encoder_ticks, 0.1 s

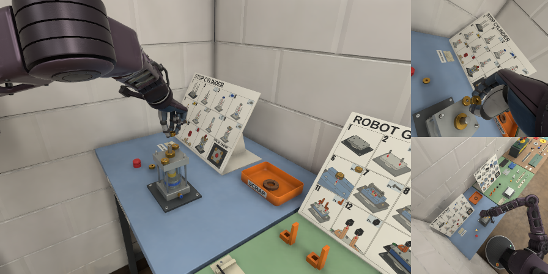R joints 113 44 -125 112 71 -38 48, 515 -103 1042, 0 0 -100, 86 52 0, 14, tips 12 24 104, 21 49 106, 5 52 105, -8 34 48, -18 34 43. Torso joints 724. Base. Camera 275 -691 1328, 46 77 -44, 86 -52 -1
3338,2552,631,3321,2857,1613,2589,14,12,24,104,21,49,106,5,52,105,-8,34,48,-18,34,43,724,0,0,2048

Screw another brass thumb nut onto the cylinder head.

3309,2618,637,3238,3067,1660,2218,0,14,36,101,19,42,103,5,47,103,-9,35,47,-18,35,43,724,0,0,2048
